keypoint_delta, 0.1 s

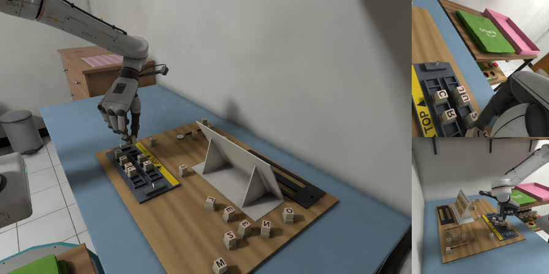R -256 415 728, 1 100 0, -30 0 -95, 7, tips 22 45 176, 23 82 178, 9 64 89, -15 60 80, -31 59 72. Base. Camera 511, 0 49 87, 100 0 0

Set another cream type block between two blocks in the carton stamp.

R487501483501500492494500510t502512497i502488496m500500500r500500500l501500500
